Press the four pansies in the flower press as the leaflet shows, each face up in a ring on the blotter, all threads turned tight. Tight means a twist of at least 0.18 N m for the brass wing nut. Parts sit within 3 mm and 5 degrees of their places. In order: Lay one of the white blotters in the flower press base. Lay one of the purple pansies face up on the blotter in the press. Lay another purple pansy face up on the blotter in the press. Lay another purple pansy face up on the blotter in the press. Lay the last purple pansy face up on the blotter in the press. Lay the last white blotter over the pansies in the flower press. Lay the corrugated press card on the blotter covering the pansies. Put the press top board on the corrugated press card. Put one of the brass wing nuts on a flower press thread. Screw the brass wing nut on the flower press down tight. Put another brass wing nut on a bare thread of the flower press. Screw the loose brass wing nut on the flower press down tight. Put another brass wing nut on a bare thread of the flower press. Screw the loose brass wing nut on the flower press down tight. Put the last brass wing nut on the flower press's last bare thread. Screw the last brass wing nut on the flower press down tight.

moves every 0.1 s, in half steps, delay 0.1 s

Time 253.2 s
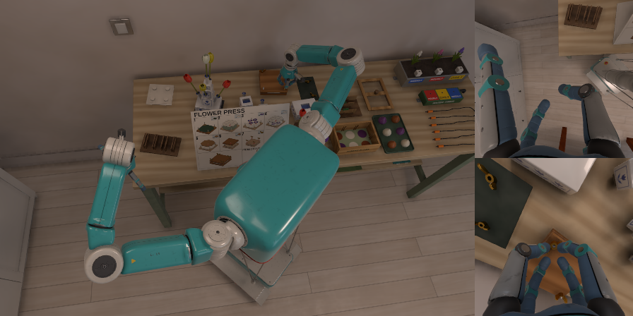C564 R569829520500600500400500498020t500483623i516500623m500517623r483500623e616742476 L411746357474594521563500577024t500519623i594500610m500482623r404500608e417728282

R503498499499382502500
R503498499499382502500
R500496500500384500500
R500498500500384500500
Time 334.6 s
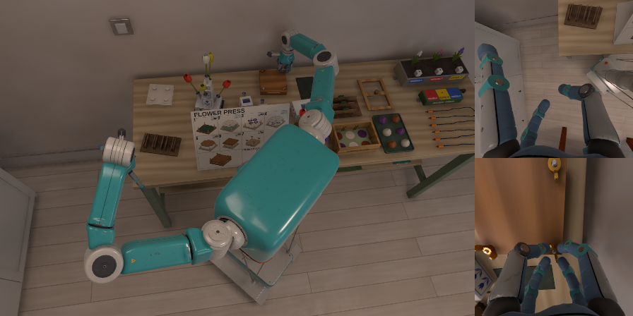C564 R568830548501600500565500576021t500483623i517500623m500517623r483500623e598755485 L411746357474594521563500578024t500519623i594500610m500482623r404500608e418727281

R500464500499404502500r498500500e504482498
R503480499499390502500e505494499
R501494498499386502500e503500499
R501498498499386502500
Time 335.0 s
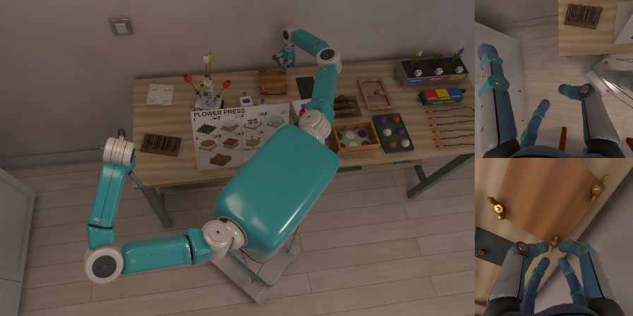C564 R568826548500600500493500600024t500481623i519500623m500519623r481500623e599752484 L411746357474594521563500578024t500519623i594500610m500482623r404500608e418727281

R500498500499388502500
R502498501500386500500
R501498498500386500500
R501498498499386502500
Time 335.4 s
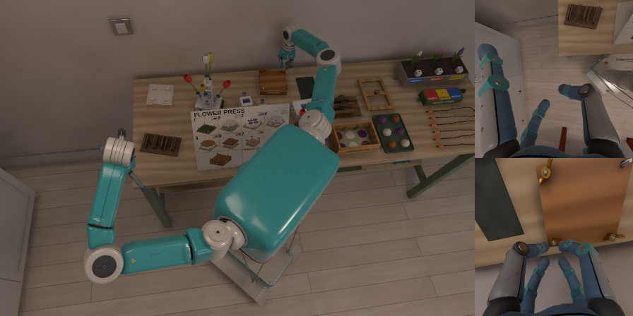C564 R568826548500600500420500560024t500481623i519500623m500519623r481500623e599754484 L411746357474594521563500577024t500519623i594500610m500482623r404500608e418727281

R503496499499386502500e499500502
R501498498499386502500
R500498500499388502500
R502498501499388502500
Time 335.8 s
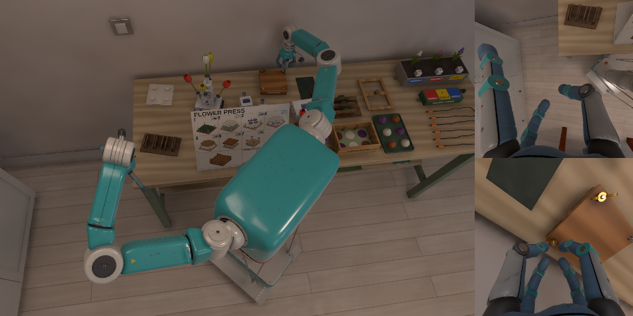C564 R568826548500600500402500479024t500481623i519500623m500519623r481500623e599754484 L411746357474594521563500577024t500519623i594500610m500482623r404500608e418727281

R500496500499386502500
R501498498499386502500
R501498498501394503500e502496501
R501496498502434501500
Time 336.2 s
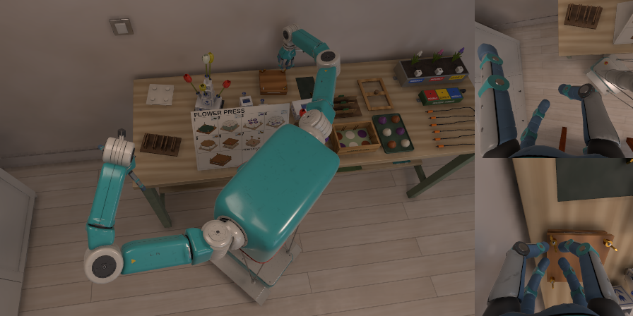C564 R568826548500600499450499414024t500481623i519500623m500519623r481500623e599755484 L411746357474594521563500578024t500519623i594500610m500482623r404500608e418727281

R501496498500476500500
hold
hold
hold
R501516498500496500500i498500499m500498499r502500499
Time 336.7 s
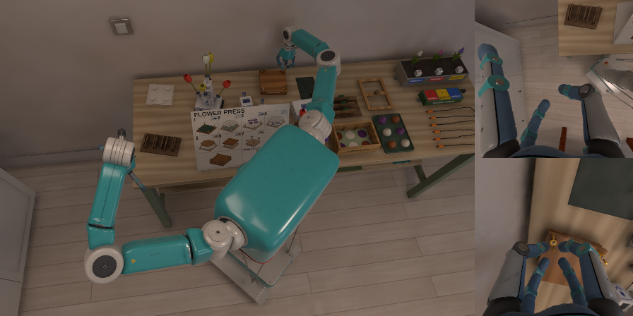C564 R568826548500600499459499409024t500481623i519500623m500519623r481500623e599755484 L411746357474594521563500577024t500519623i594500610m500482623r404500608e418728281

R501532498500492500500t500504498i493500497m500493497r507500497
R500536500t500503500i497500500m500497500r503500500
R500530500t500501500i498500500m500498500r502500500
R503518499t500504499i494500498m500494498r506500498
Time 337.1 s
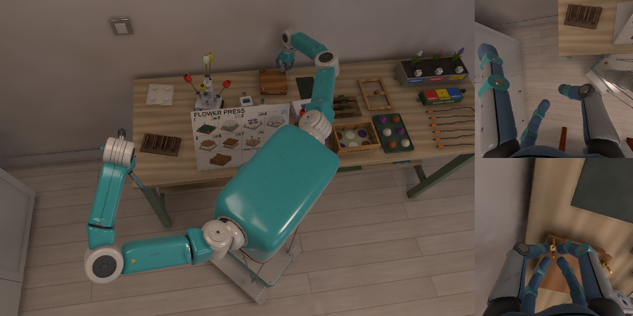C564 R568832548500600499462499407018t500484622i515500622m500515622r485500622e597759485 L411746357474594521563500577024t500519623i594500610m500482623r404500608e418728281

Rt500503501i497500501m500497501r504500501
Ri498500501m500498501
Rt500502501i498500501m500498501r502500501
Rt500504500i496500500m500496500r505500500
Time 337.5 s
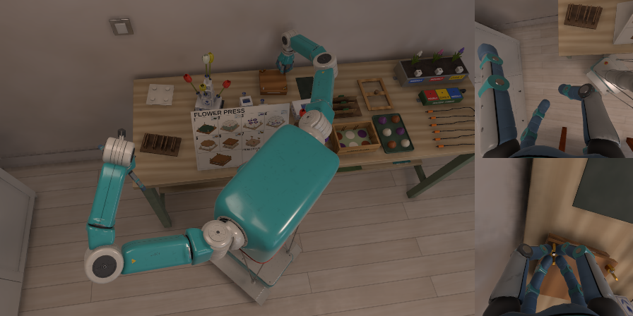C564 R568834548500600499462499407012t500486623i512500623m500512623r488500623e597759485 L411746357474594521563500577024t500519623i594500610m500482623r404500608e418728281

Rt500505500i496500500m500496500r505500500
Rt500505500i501500500m500499500r500500499
Rt500501499i498500499m500498499r503500498
Rt500504497i491500495m500492496r510500495
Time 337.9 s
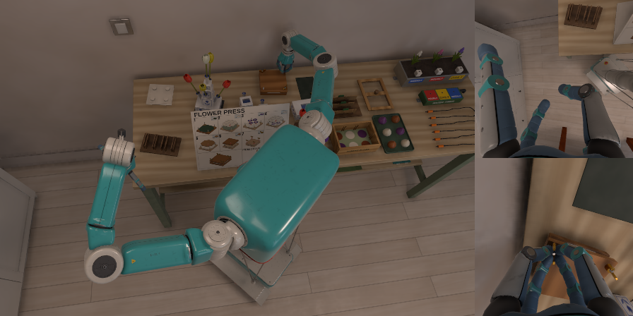C564 R568834548500600499462499407007t500490624i511500623m500511624r489500623e597759485 L411746357474594521563500577024t500519623i594500610m500482623r404500608e418728281

Rt500508495i484500492m500485492r516500492
Rt500510494i483500490m500483490r518500490
R501500498
R500512500t500504497i490500494m500490494r512500493
R500522500500506500500t500505497i488500493m500489493r513500492
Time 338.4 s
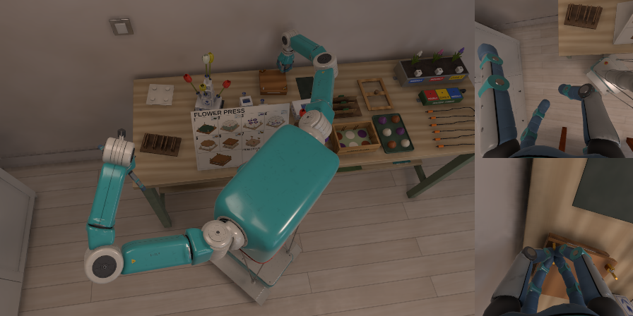C564 R568834548500600499462499407001t500493621i508500622m500508622r492500623e597759485 L411746357474594521563500577024t500519623i594500610m500482623r404500608e418727281

R501524498500546500500t500506496i486500492m500487492r515500491
R500524500498588499500t500508496i485500491m500486491r517500490
R500524500498608499500
R501524498499612497500e495504501
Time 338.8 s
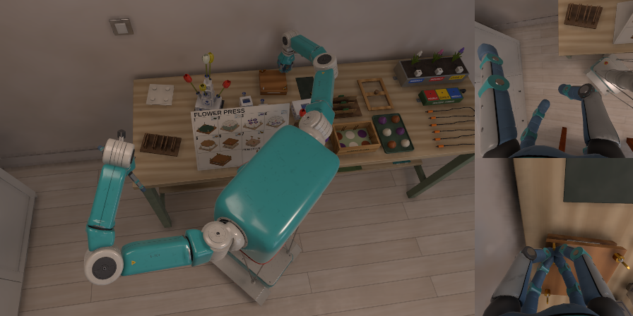C564 R568834548499600500426499432001t500493621i509500622m500508622r492500623e597760485 L412746356474594521563500577024t500519623i594500610m500482623r404500608e418728281

R501524498499614497500e495502501
R501524498498614499500e495504501
R501524498498614499500
R501524498498614499500
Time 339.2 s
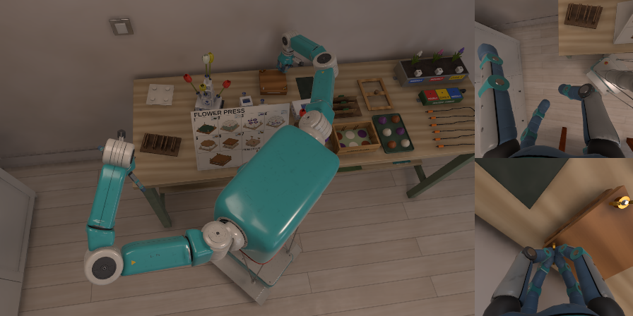C564 R568834548499600501401499511001t500493621i508500622m500508622r492500623e597758485 L411746356474594521563500578024t500519623i594500610m500482623r404500608e418727281

R501524498498612499500
R501524498498604499500
R501524498497566498500
R499524497498524499500
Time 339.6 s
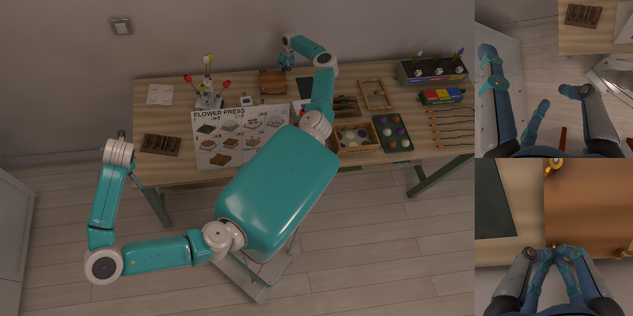C564 R568834548499600501436498577001t500493621i508500622m500508622r492500623e597758485 L411746356474594521563500577024t500519623i594500610m500482623r404500608e418727281

hold
R499524497498500499500
hold
hold
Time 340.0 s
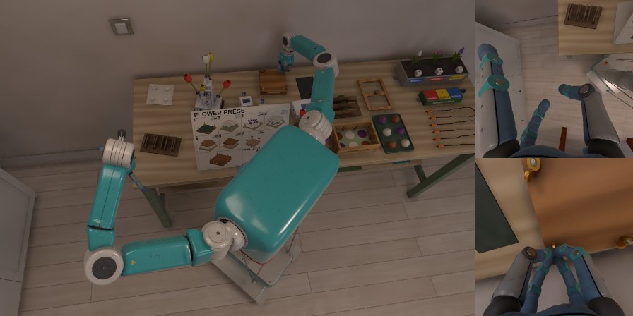C564 R568834548499600501441498580001t500493621i508500622m500508622r492500623e597758485 L411746356474594521563500578024t500519623i594500610m500482623r404500608e418727281

R501524498498528499500
R499524497498558499500
R499524497498568499500e491504504
R499524497498570499500
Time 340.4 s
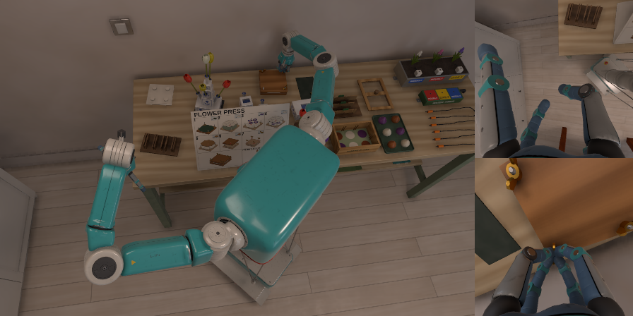C564 R568834548499600501471498596001t500493621i508500622m500508622r492500623e597757485 L412746356474594521563500578024t500519623i594500610m500482623r404500608e418727281

R499524497498570499500
R499524497498570499500
R499524497497570498500
R499524497497568498500
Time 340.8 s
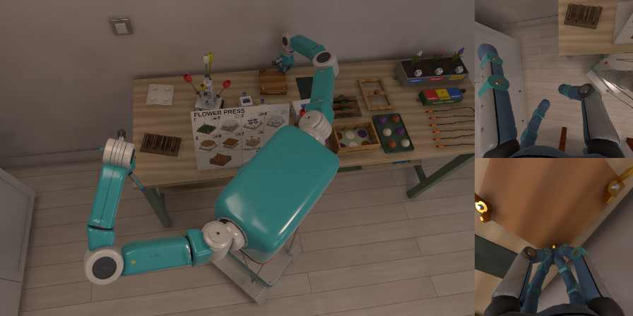C564 R568834548500600501523499597001t500493621i508500622m500508622r492500622e596757485 L412746356474594521563500577024t500519623i594500610m500482623r404500608e418728281

R499524497498570499500
R499524497498566499500
R499524497498542499500
hold
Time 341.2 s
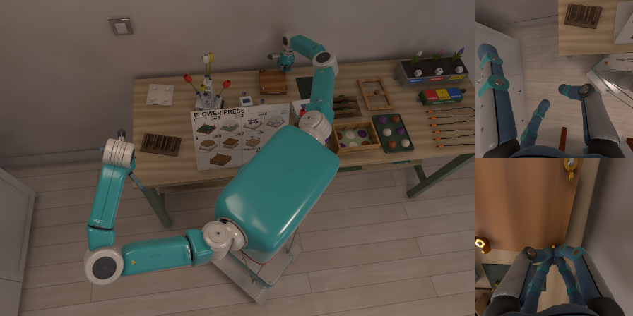C564 R568834548500600501559499580001t500493621i508500622m500508622r492500622e596757485 L412746356474594521563500577024t500519623i594500610m500482623r404500608e418728281

hold
hold
hold
R498524499498494499500
R498522499498490499500r516500491
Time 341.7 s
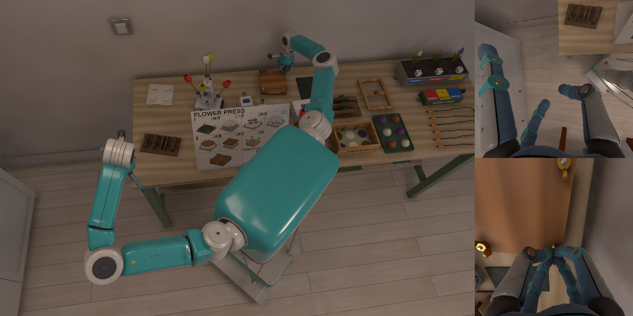C564 R568834548500600501561499579001t500493621i508500622m500508622r492500622e596757485 L412746356474594521563500577024t500519623i594500610m500482623r404500608e418728281

R499512497498492499500t500503498i491500495m500491495r510500494
R499496497t500497500i499500499m500499499r501500498
R499474497t500487502i511500501m500512501r488500501
R505452496500498500500t500485502i513500501m500514501r486500501e511468497 Le499500502
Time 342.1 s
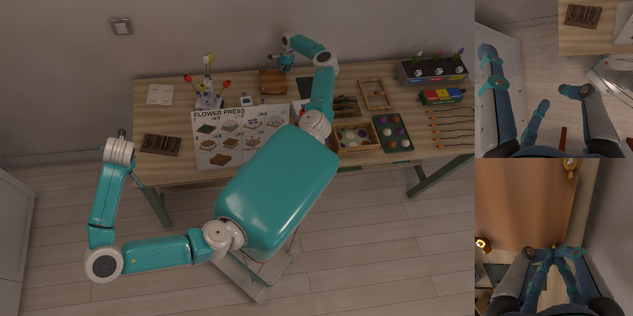C564 R568834548500600500557500582003t500492621i509500622m500508622r492500622e597757485 L411746357474594521563500578024t500519623i594500610m500482623r404500608e418728281

R525450482500486500500i513500501
R550468467500470500500i506500501m500506501r494500501
R573496453500452500500t500499500r498500500
R586514442499438502500t500501500
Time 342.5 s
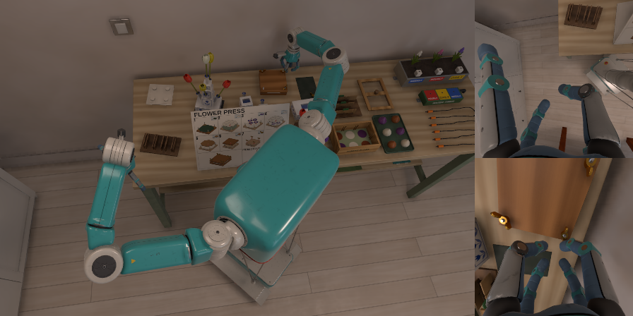C564 R575826543500600501543499590029t500478623i521500623m500521623r479500623e604749482 L411746357474594521563500577024t500519623i594500610m500482623r404500608e417728281

R592522436499432502500
R594522437499430502500
R591522438499430502500
R587520440500434500500
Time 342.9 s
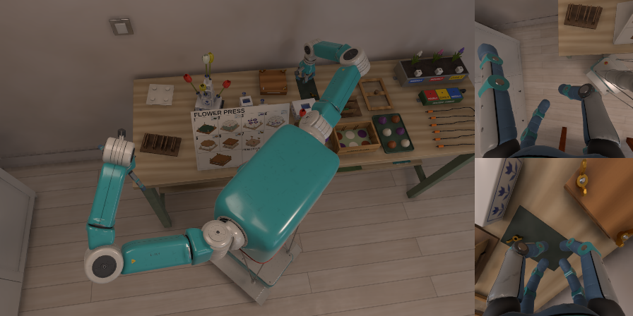C564 R598832528499600501487499599028t500480623i521500623m500521623r479500623e621738472 L412746357474594521563500577024t500519623i594500610m500482623r404500608e417728282

R570516453498450499500
R548510466498468499500
R525504482500484500500
hold
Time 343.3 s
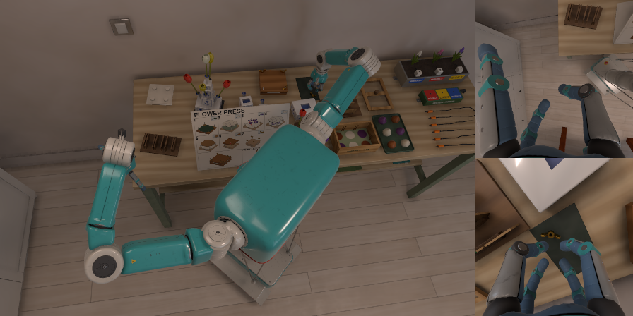C564 R609835520500600501461499592028t500480623i521500623m500521623r479500623e625733468 L412746357474594521563500577024t500519623i594500610m500482623r404500608e417728282

hold
hold
hold
R497514489499502502500t500501499i497500499m500497499r502500499
R494530480t500505498i492500497m500492497r508500497
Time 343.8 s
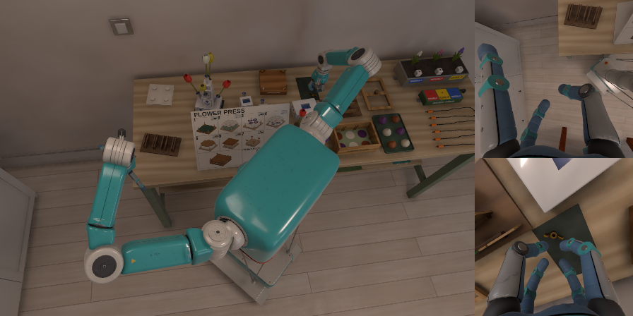C564 R609836519500600501461499592027t500480623i521500623m500521623r479500623e625733468 L412746357474594521563500577024t500519623i594500610m500482623r404500608e417728281

R495536481498502499500t500501500i498500499m500498499r501500500
R497532489498502499500t500503499i495500498m500496498r504500498
R499528495t500505498i493500497m500493497r507500497
R502522497t500503501i498500501m500499501r502500501
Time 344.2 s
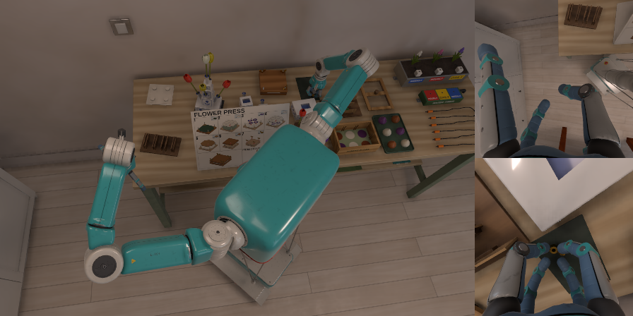C564 R608843517500600500462500592020t500483622i516500621m500516621r484500621e624736469 L412746357474594521563500577024t500519623i594500610m500482623r404500608e417728281

R503512499m500500503
Rt500501502i500500503m500501503r499500503
Rt500503501i498500501m500497501r502500501
Rt500505500i496500500m500496500r504500500
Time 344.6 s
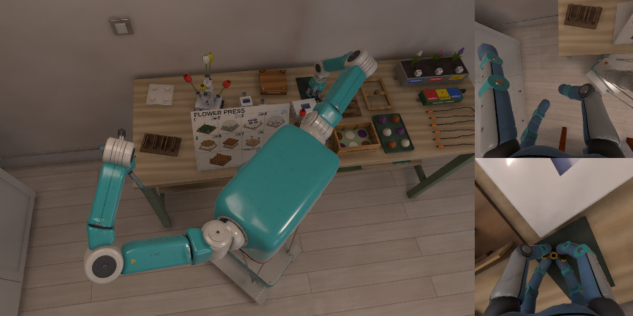C564 R608845517500600500462500593015t500486623i514500623m500514623r485500623e624738470 L411746357474594521563500578024t500519623i594500610m500482623r404500608e417728281

Rt500505500i495500500m500495500r505500500
Rt500501500i495500500m500499500r505500500
Rt500503498i497500498m500497498r503500498
Rt500506496i492500495m500491495r508500495
